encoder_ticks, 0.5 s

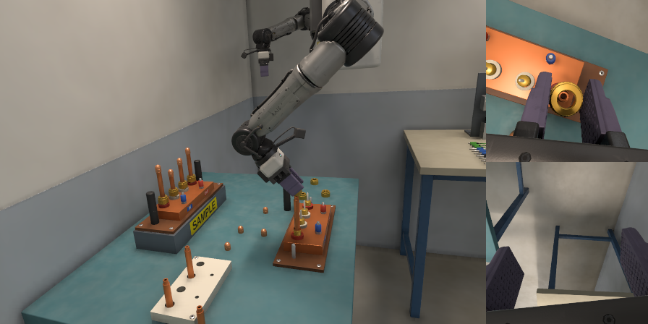R joints 5 102 -13 138 -87 76 -135, 308 -398 427, 0 0 -100, 0 -100 0, 94. L joints 57 79 -102 99 88 -86 15, 237 530 189, -64 5 -77, 8 100 0, 30. Torso joints 605. Base. Camera 291 1345 519, 9 -95 -30, -99 -7 -8
2105,3211,1904,3614,1056,2913,516,94,2702,2951,893,3169,3047,1065,2224,30,605,0,0,2048

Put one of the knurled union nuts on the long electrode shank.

2105,3211,1904,3614,1056,2913,516,94,2654,2894,882,3093,3045,1118,2210,0,605,0,0,2048
